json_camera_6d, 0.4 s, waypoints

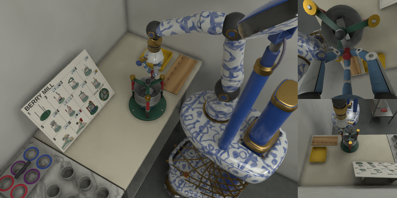R 21 -133 1322, -2 61 79, -19 -78 59, 18, tips 0 -19 146, 15 8 146, -14 8 146. Base. Camera 1222, 1 -58 -82
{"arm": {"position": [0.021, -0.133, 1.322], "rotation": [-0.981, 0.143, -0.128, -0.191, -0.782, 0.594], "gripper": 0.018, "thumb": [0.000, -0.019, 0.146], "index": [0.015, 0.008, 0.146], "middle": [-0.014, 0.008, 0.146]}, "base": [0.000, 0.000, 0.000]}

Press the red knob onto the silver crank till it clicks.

{"arm": {"position": [0.021, -0.131, 1.326], "rotation": [-0.981, 0.137, -0.137, -0.192, -0.779, 0.597], "gripper": 0.003, "thumb": [0.000, -0.003, 0.139], "index": [-0.005, -0.002, 0.134], "middle": [0.006, -0.003, 0.134]}, "base": [0.000, 0.000, 0.000]}
